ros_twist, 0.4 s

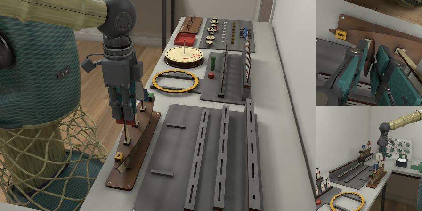R 578 -151 177, 0 1 -100, -30 95 1, 16. Base. Camera 960 -615 591, -43 71 -56, 86 52 -1

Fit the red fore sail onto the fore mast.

twist: {linear: {x: -0.001, y: 0.001, z: 0.044}, angular: {x: 0.00, y: 0.00, z: 0.00}}
gripper: {position: 0.016}
cmd_vel: {linear: {x: 0.000, y: 0.000}, angular: {z: 0.000}}
